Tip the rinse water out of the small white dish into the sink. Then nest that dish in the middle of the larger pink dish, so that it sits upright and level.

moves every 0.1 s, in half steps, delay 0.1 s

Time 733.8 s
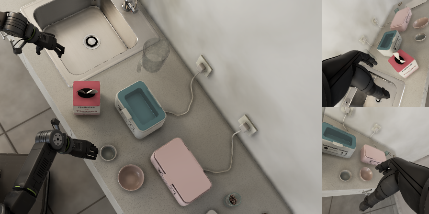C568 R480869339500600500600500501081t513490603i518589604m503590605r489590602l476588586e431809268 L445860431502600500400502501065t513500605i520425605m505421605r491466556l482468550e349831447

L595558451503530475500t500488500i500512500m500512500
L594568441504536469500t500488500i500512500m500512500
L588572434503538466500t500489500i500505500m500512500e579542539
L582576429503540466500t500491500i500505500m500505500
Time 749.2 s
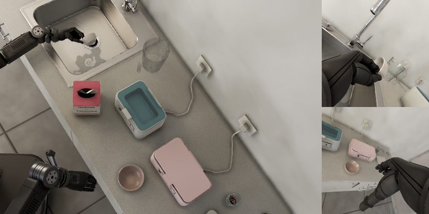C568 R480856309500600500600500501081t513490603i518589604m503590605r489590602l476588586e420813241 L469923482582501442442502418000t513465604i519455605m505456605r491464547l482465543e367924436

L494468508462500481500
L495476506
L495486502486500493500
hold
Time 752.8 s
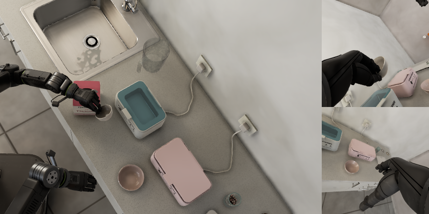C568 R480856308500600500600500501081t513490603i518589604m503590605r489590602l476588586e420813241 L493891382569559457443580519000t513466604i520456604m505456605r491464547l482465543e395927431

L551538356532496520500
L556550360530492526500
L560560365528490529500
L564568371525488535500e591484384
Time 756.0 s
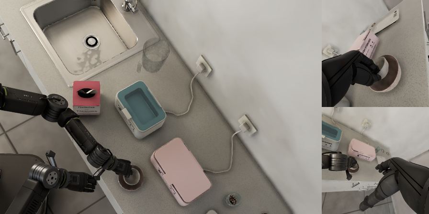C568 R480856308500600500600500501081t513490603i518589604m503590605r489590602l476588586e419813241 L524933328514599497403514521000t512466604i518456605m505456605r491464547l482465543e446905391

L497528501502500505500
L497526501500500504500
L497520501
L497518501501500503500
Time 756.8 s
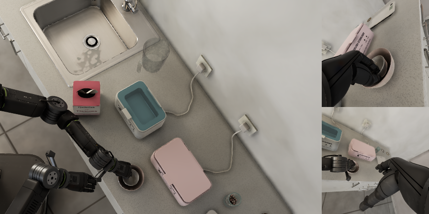C568 R480856308500600500600500501081t513490603i518589604m503590605r489590602l476588586e419813241 L524940328509600498403509521000t512466604i518456605m505456605r491464547l482465543e446907389

hold
hold
Lt500482493i500502498m500504497l501500500
Lt499500500i500492501m501492500
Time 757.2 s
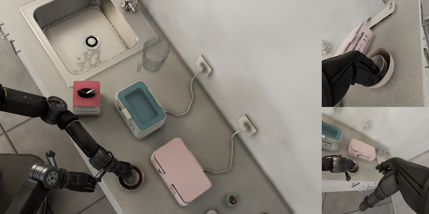C568 R480857308500600500600500501081t513490603i518589604m503590605r489590602l476588586e419813241 L524941328509600498403509521000t512466604i518456605m505456605r491464547l482465543e446907389

Lt500499500
Lt499501500i498492500m502492499
Li498492500m501492499
Li500491500m501489501
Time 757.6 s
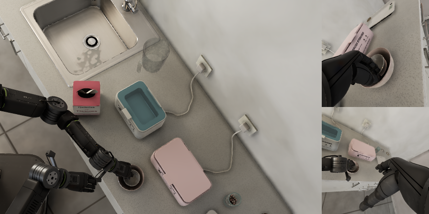C568 R480857308500600500600500501081t513490603i518589604m503590605r489590602l476588586e419813241 L524941328509600498403509521005t512466604i518448605m506448604r491464547l482465543e446907389

Li502488501m501487502
Li502488500m501487501
Li501490500
hold
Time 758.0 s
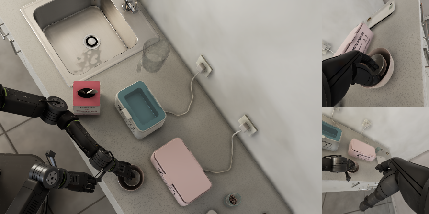C568 R480856308500600500600500501081t513490603i518589604m503590605r489590602l476588586e419813241 L524941328509600498403509522020t512466604i519434606m508433606r491464547l482465543e446907389

hold
hold
hold
L496494503498500495500
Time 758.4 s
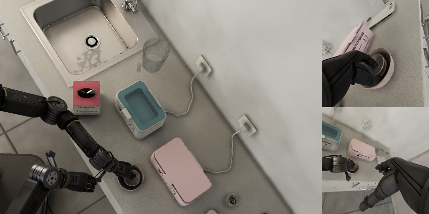C568 R480856308500600500600500501081t513490603i518589604m503590605r489590602l476588586e419813241 L524941328509600498403509522025t512466604i519429606m508429605r491464547l482465543e446907389

L494488504497500492500
L492482503495500487500
L492480503496500485500i499499500m498499500
L492482503495500482500m497498500
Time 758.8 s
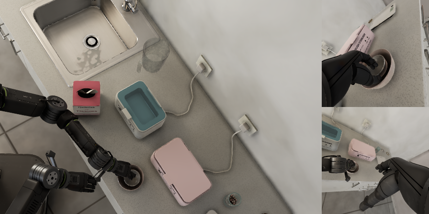C568 R480857308500600500600500501081t513490603i518589604m503590605r489590602l476588586e419813241 L524940328512599497403512521025t512467604i519429606m508429605r491464547l482465543e445908390

L495486502495502482500i499498500m497498500
L502492501495500482500m498499500
L512496499497500483500
L522498495497500483500m499500500
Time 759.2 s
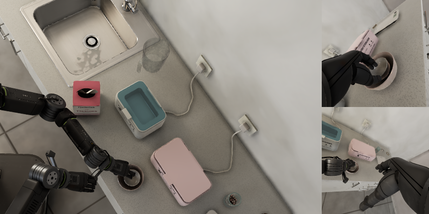C568 R480856308500600500600500501081t513490603i518589604m503590605r489590602l476588586e419813241 L524937328521598495405522521027t512467604i518427606m504427605r491464547l482465543e443910393

L530500493496500485500
L528508494
L518516495
L502516501
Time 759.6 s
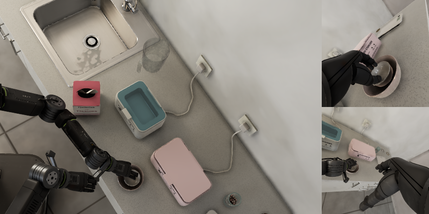C568 R480856308500600500600500501081t513490603i518589604m503590605r489590602l476588586e419813241 L528937327529595493407530521027t512467604i518427606m503427605r491464547l482465543e443910391

L487510503
L482502505
L482498505
L487490503
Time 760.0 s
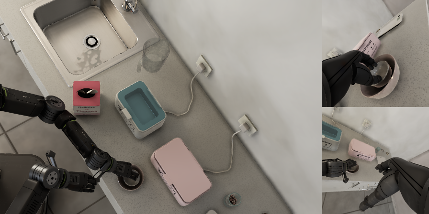C568 R480856308500600500600500501081t513490603i518589604m503590605r489590602l476588586e419813241 L528940327530595493407531521027t512467604i518427606m503427605r491464547l482465543e442911391

L493478501
L497464501e511482505
L499456502
L499464502
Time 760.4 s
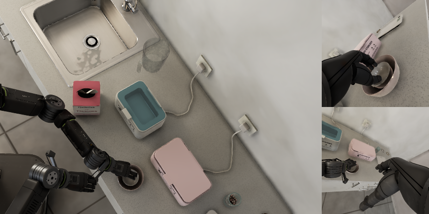C568 R480856308500600500600500501081t513490603i518589604m503590605r489590602l476588586e419813241 L527937327530595493407531521027t512467604i518427606m503427605r491464547l482465543e443911392

L499476502
hold
hold
hold
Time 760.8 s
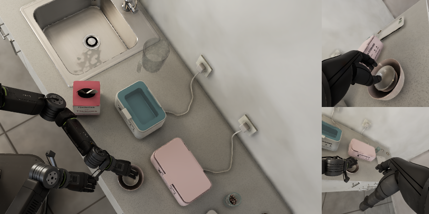C568 R480857308500600500600500501081t513490603i518589604m503590605r489590602l476588586e420812241 L527933327530595493407531521027t512467604i518427606m503427605r491464547l482465543e444909393

hold
L489478504499500497500t501521500i502507500m502507500r500502508l501502507
L479456505499500493500t501527500i502501500m502501500
L462434508497500483500t501527500i501495500m501495500
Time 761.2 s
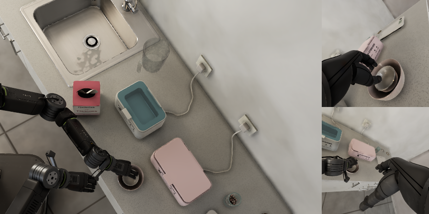C568 R480857308500600500600500501081t513490603i518589604m503590605r489590602l476588586e419812241 L527932327530595493407531521030t512471605i518429606m504429605r491465549l482466545e444909393

L449424513495500473500r500500502
L439426515493500465500l500500501
L437432516493500465500
L439442515493500470500
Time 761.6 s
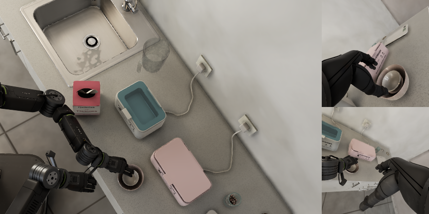C568 R480856308500600500600500501081t513490603i518589604m503590605r489590602l476588586e419812241 L521922328541591491411542520060t513497605i520424606m505424605r491466555l483467550e442911398

L447452512494500475500
L464468509e488508523
hold
hold
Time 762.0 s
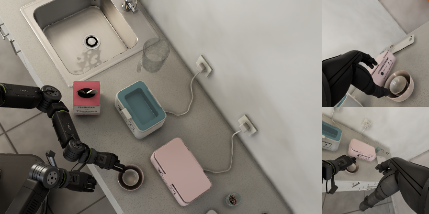C568 R480856308500600500600500501081t513490603i518589604m503590605r489590602l476588586e420812241 L513913330554584488419555518061t513498605i520424606m505424605r491466555l482467550e438914404

hold
hold
hold
hold
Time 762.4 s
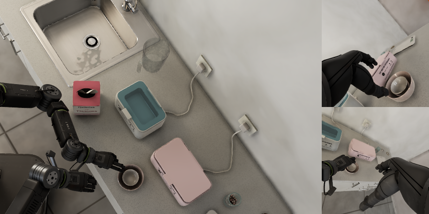C568 R480857308500600500600500501081t513490603i518589604m503590605r489590602l476588586e420813241 L513913330555583488419556518061t513498605i520424606m505424605r491466555l482467550e438914405

hold
hold
hold
hold
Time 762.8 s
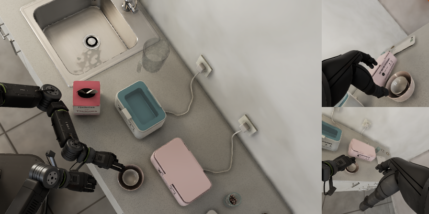C568 R480856308500600500600500501081t513490603i518589604m503590605r489590602l476588586e419813241 L513913330555583488419556518061t513498605i520424606m505424605r491466555l482467550e438914405

hold
hold
hold
hold
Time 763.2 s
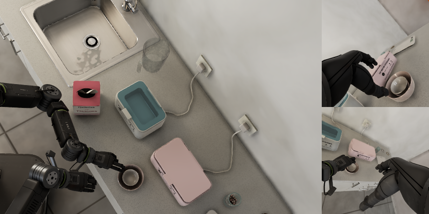C568 R480856308500600500600500501081t513490603i518589604m503590605r489590602l476588586e420813241 L513913330554583488419556518061t513498605i520424606m505424605r491466555l482467550e438914405

hold
hold
hold
hold
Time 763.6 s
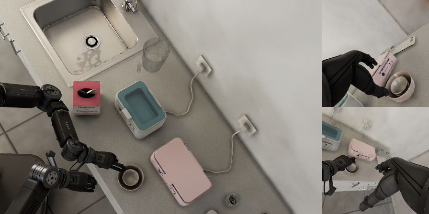C568 R480856308500600500600500501081t513490603i518589604m503590605r489590602l476588586e420813241 L513913330554583488419556518061t513498605i520424606m505424605r491466555l482467550e438914405

done
